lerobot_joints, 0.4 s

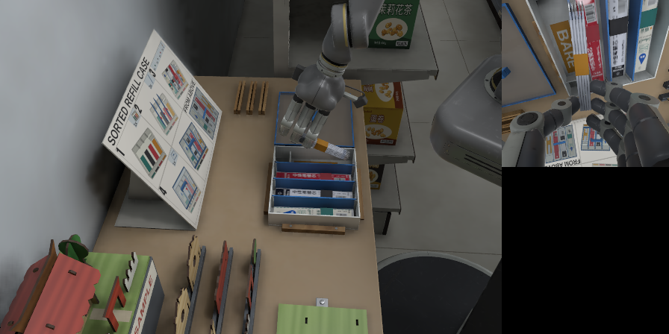R joints 27 37 47 141 77 -19 -169, 445 166 133, 24 24 -94, -36 92 14, 14, tips 0 -20 175, 30 14 177, 0 18 178, -30 13 177. Torso joints 851. Base. Camera -67 861 894, 49 -50 -71, -75 -66 -4
{"j1.pos": 27.0, "j2.pos": 36.9, "j3.pos": 47.4, "j4.pos": 140.6, "j5.pos": 77.4, "j6.pos": -18.6, "j7.pos": -169.5, "grip.pos": 9, "thumb_x.pos": 0.0, "thumb_y.pos": -19.5, "thumb_z.pos": 175.4, "index_x.pos": 30.3, "index_y.pos": 14.4, "index_z.pos": 177.4, "middle_x.pos": 0.0, "middle_y.pos": 17.7, "middle_z.pos": 178.1, "ring_x.pos": -30.3, "ring_y.pos": 13.2, "ring_z.pos": 176.7, "t1.pos": 851.0, "forward.pos": 0.0, "left.pos": 0.0, "turn_left.pos": 0.0}

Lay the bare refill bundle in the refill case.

{"j1.pos": 27.1, "j2.pos": 36.3, "j3.pos": 43.0, "j4.pos": 141.6, "j5.pos": 64.5, "j6.pos": -14.2, "j7.pos": -170.1, "grip.pos": 0, "thumb_x.pos": 0.0, "thumb_y.pos": -11.5, "thumb_z.pos": 172.4, "index_x.pos": 30.3, "index_y.pos": 12.2, "index_z.pos": 176.5, "middle_x.pos": 0.0, "middle_y.pos": 8.7, "middle_z.pos": 175.1, "ring_x.pos": -30.3, "ring_y.pos": 12.2, "ring_z.pos": 176.7, "t1.pos": 852.5, "forward.pos": -0.1, "left.pos": 0.0, "turn_left.pos": 0.0}
